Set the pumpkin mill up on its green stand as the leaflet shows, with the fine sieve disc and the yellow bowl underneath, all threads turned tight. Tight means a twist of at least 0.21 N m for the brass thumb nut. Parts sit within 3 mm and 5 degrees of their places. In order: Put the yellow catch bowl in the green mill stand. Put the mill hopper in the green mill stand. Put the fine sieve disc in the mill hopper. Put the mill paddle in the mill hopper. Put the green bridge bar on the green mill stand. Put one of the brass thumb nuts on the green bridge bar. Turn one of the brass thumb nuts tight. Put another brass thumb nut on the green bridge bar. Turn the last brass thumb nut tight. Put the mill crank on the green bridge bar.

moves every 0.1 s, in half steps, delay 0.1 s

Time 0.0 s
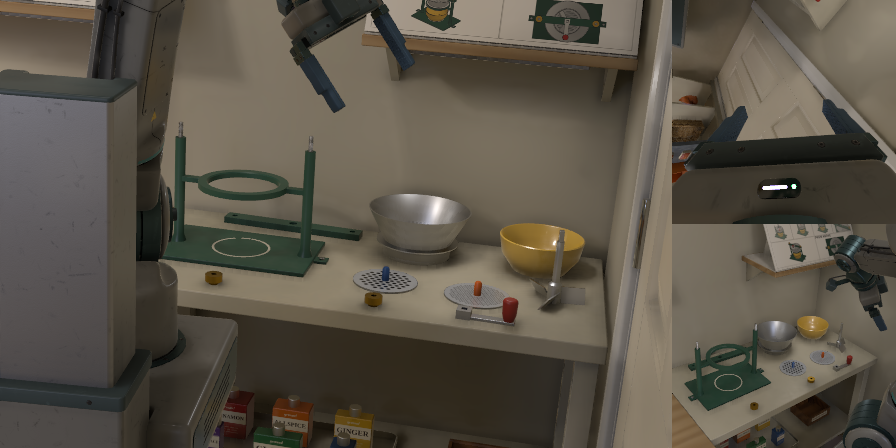C518 R516570596559578480572461558110e458517523

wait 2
R499498506
R498496514502500499500e488492514
R497496522e477488522
R496496531503500500500e472486533
R496496541504500499500e470484543
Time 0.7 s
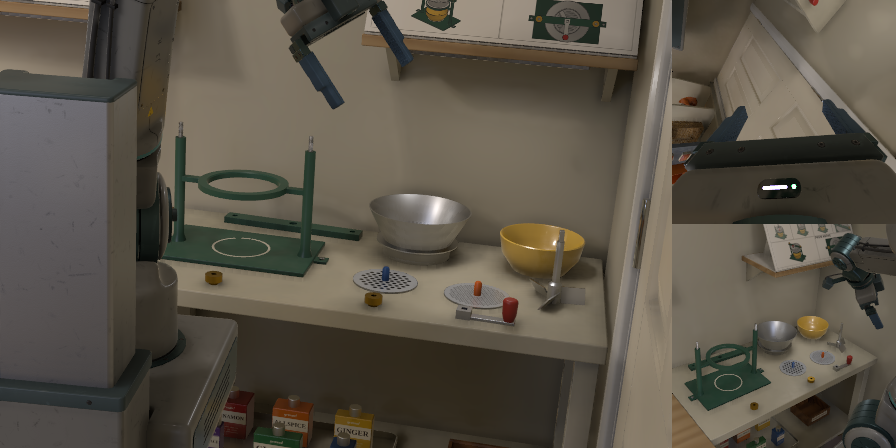C518 R516569599559578481571461558110e456516526

R497498552506500498500e466482555
R498506564506500501500e468482567
R502514573507498502500e472482579
R508524581506498505500e478486587
R513536588508498507500e486492595
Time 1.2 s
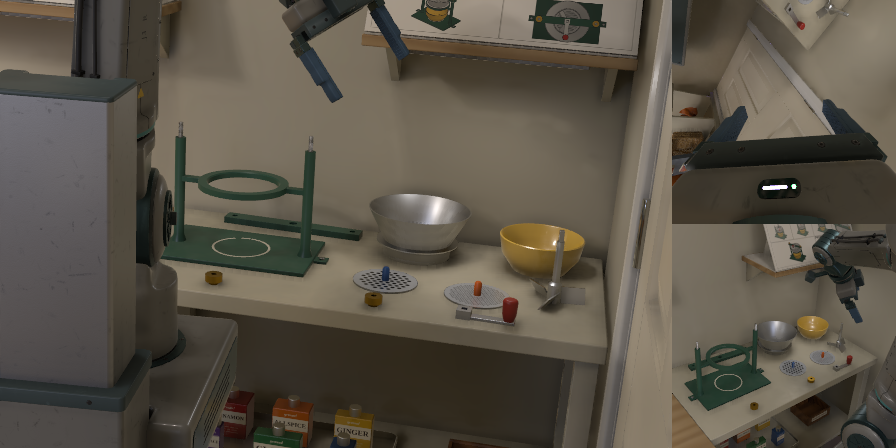C518 R516571616558580485571458556110e447511542

R518550594509498508500e498498601
R526564595510498510500
R535576596512500513500
R539588596515500516500e543520600
R544598589517502520500e560526590
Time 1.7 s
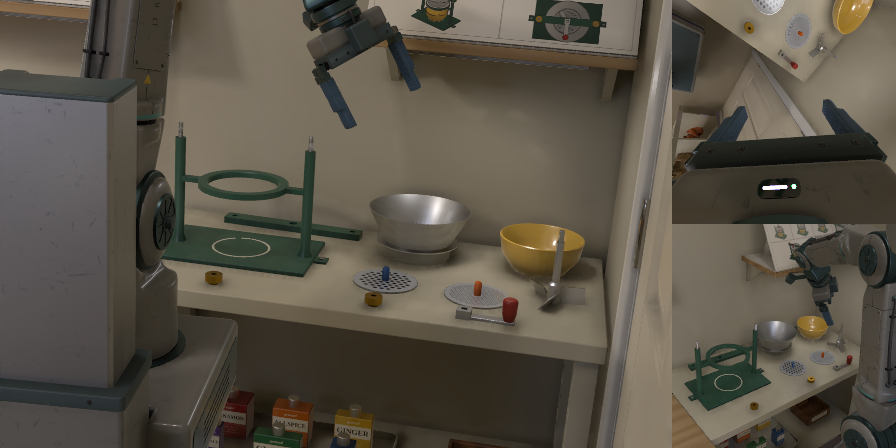C518 R523588642550586493575461553110e449511571

R552606579520504520500e573532580
R552608573523506520500e578538571
R552606563523508520500e585544556
R552600553524510519500e587548542
R552594543526512521500e587548530
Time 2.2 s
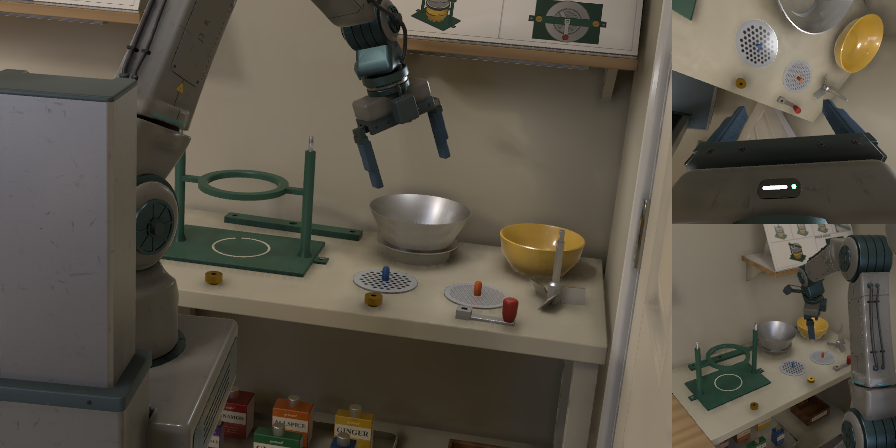C518 R537617662532594507585468542110e469521593

R550586537524514519500e583548520
R549576528524514515500e577546510
R544564522522514513500
R539552516521514512500
R533542510517512510500
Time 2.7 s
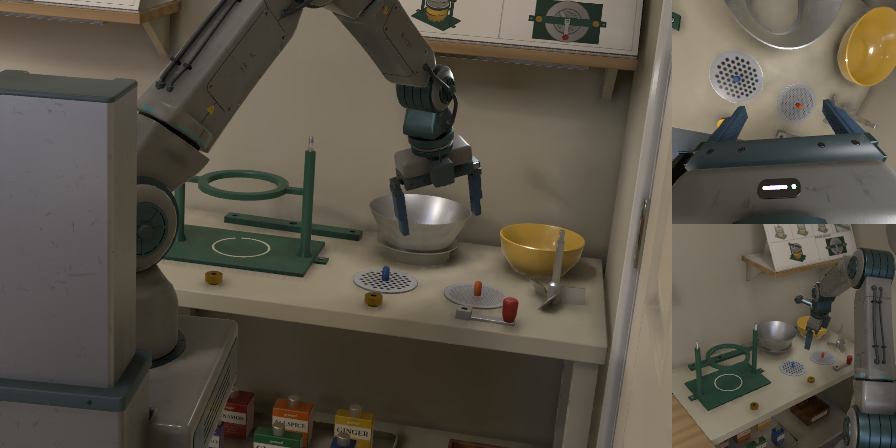C518 R550638670519595524594475524110e490534598

R525530506512510506500
R515518504508506504500
R507508502
hold
R501500502
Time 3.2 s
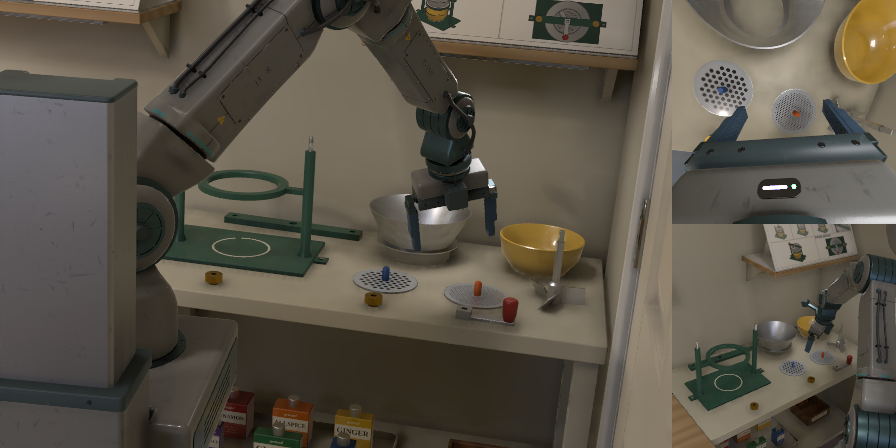C518 R555644671517594530596478516110e498540597

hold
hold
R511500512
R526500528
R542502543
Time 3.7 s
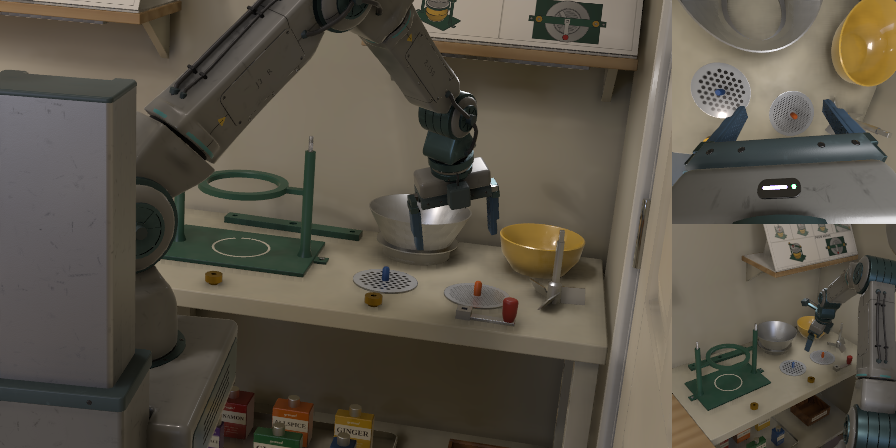C518 R557644673517594530596477516110e499541598

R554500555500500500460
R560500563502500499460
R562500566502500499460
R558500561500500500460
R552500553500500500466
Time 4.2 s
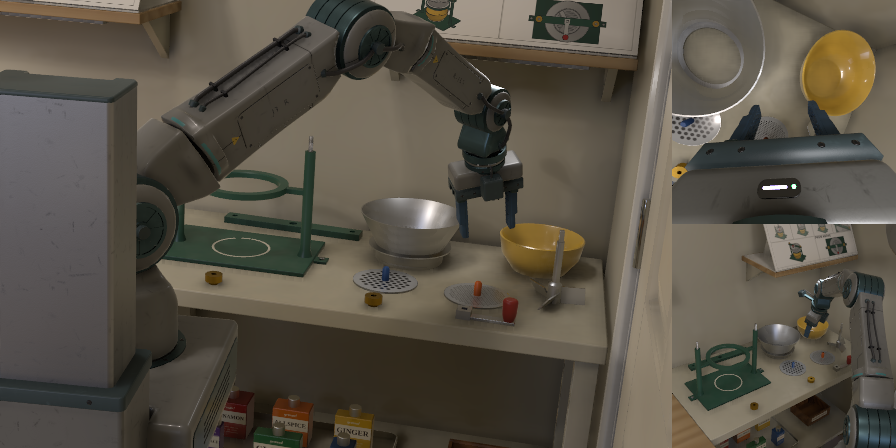C518 R572644689517594530596478516053e507556607

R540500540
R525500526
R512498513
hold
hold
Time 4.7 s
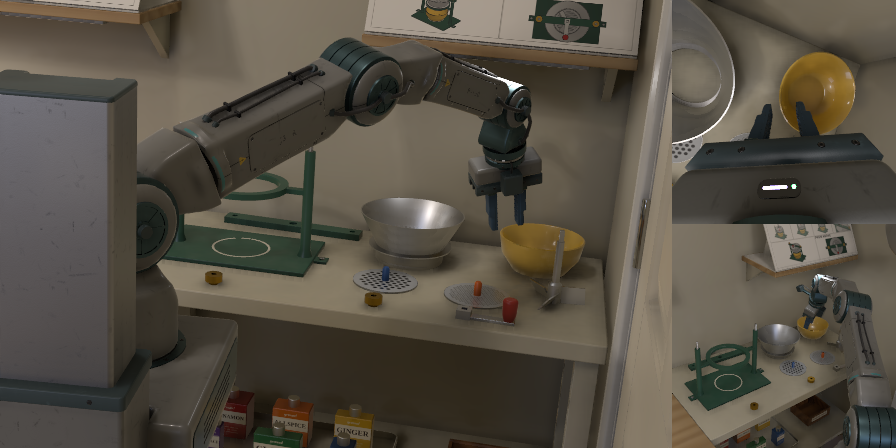C518 R579644696517594530596478516034e510573615

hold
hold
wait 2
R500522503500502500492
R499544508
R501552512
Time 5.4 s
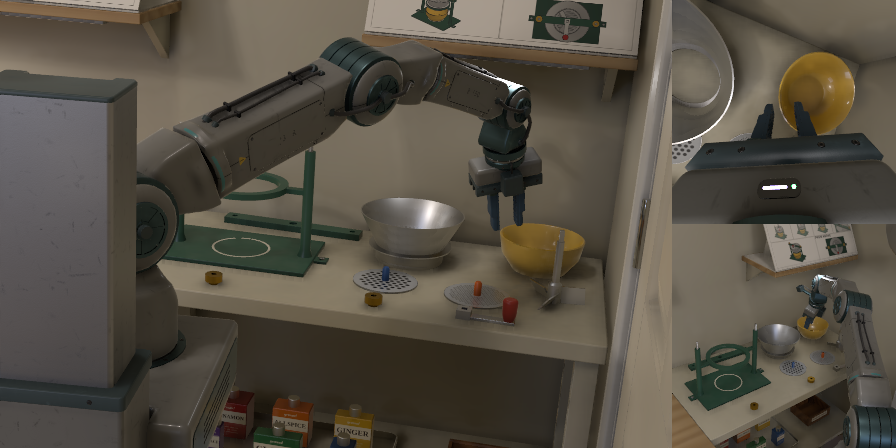C518 R579645696517594530596478515026e511574615

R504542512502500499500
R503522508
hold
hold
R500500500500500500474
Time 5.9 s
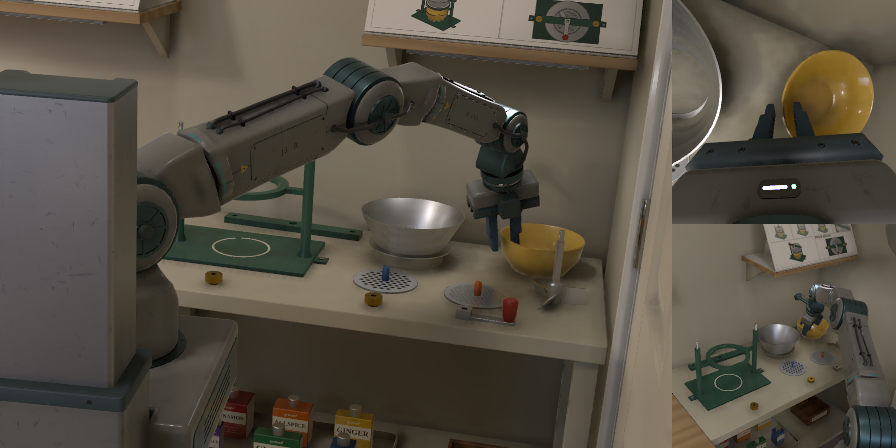C518 R580654699517593531596477515026e511580617

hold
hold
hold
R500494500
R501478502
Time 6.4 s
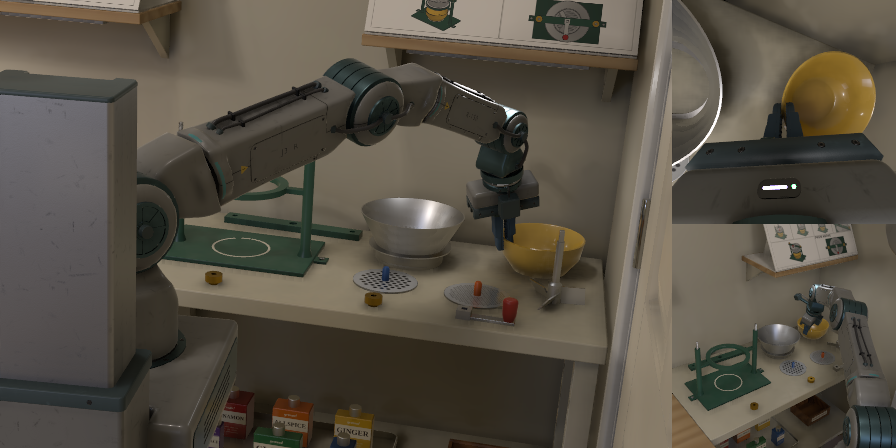C518 R580654699517594531596478515006e511580617

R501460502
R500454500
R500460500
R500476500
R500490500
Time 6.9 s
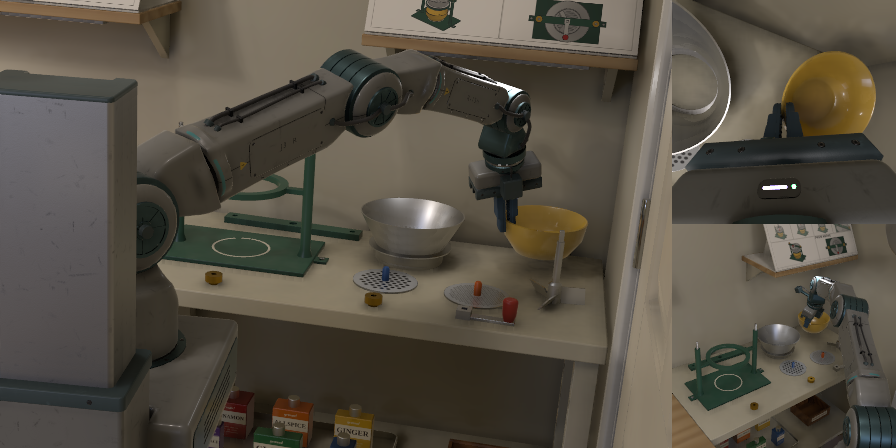C518 R580646699517594531596478515006e511577617

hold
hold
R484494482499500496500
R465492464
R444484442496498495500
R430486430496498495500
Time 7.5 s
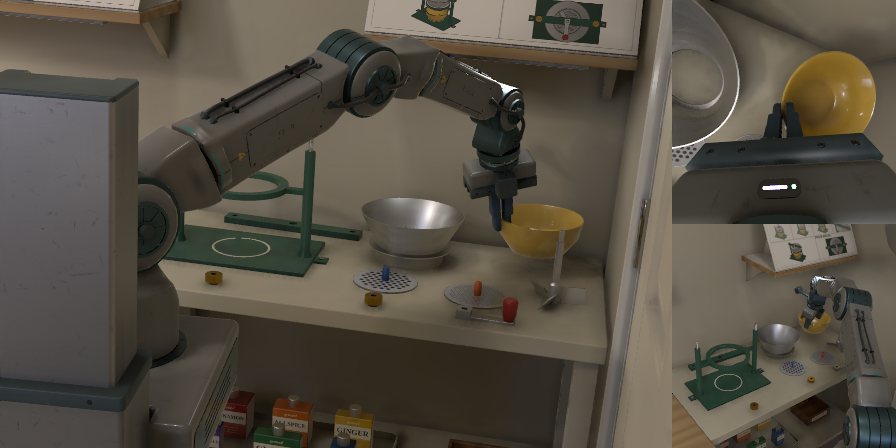C518 R576645695518593531596476515006e509567614

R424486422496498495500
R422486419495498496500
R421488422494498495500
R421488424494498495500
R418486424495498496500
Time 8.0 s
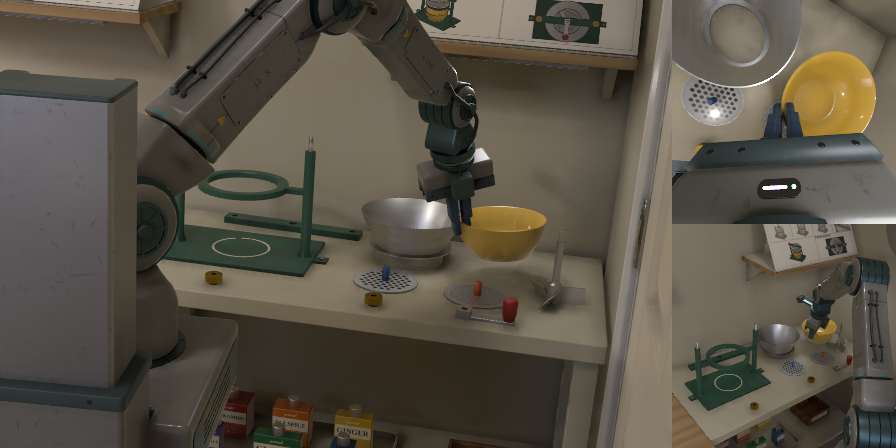C518 R556642675522594528594472518006e496540601

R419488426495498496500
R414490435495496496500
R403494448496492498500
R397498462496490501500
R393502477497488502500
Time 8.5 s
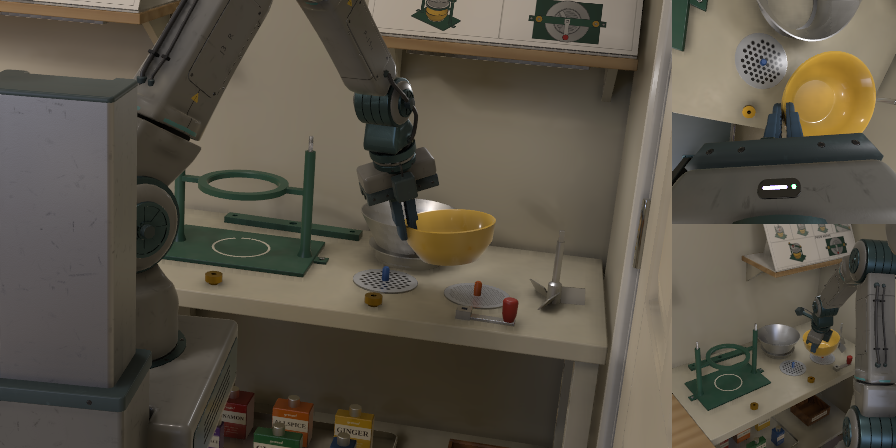C518 R533639657524594525593470522006e479524591

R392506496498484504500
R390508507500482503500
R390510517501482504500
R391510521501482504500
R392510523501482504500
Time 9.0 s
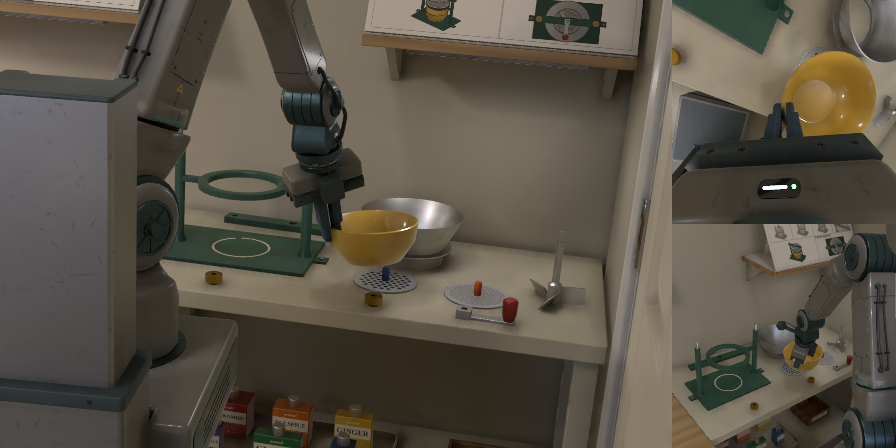C518 R503641656517595527590474536006e467519589

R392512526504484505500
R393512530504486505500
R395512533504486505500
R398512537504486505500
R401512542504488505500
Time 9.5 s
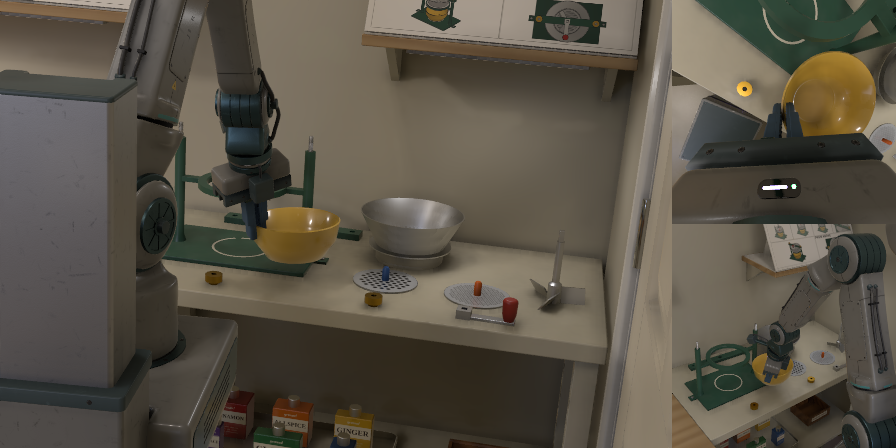C518 R474645664508595531585477548006e458519594

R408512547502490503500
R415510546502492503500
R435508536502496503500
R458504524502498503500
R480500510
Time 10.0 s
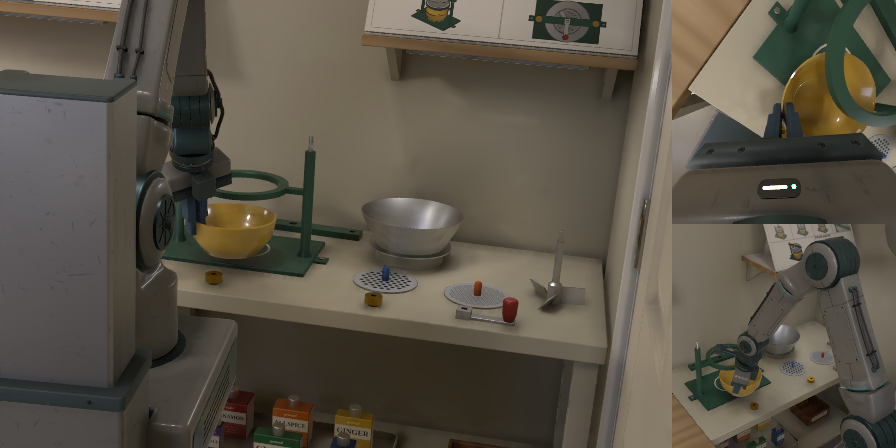C518 R450648676502595532581480555006e450523603

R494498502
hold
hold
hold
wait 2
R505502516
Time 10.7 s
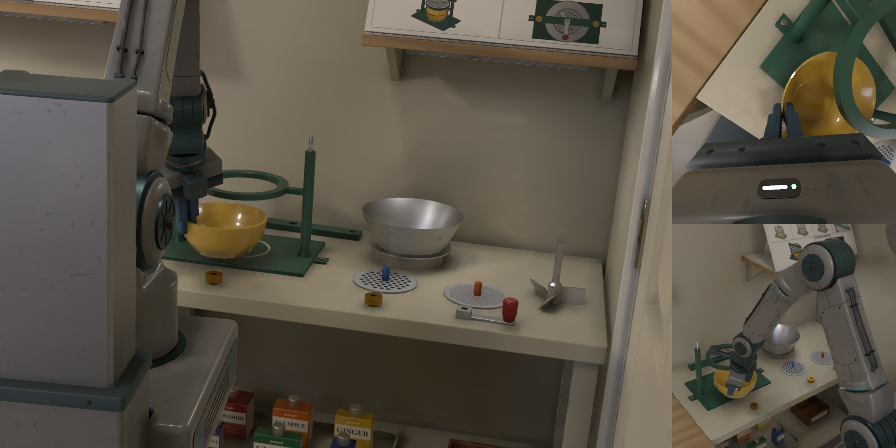C518 R447649677500594533581481555006e449523604

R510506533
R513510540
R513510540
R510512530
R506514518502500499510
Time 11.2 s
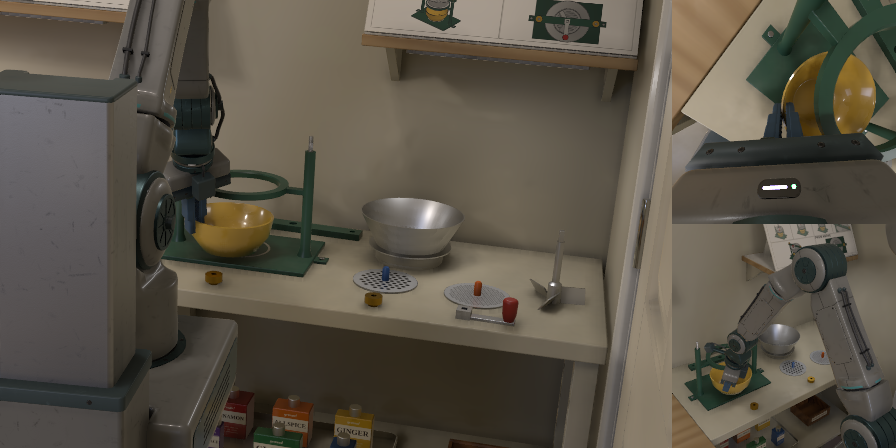C518 R450651686500595533581481555006e452527610

R502510506502500499508
R500502500
hold
R500498500
R499486496
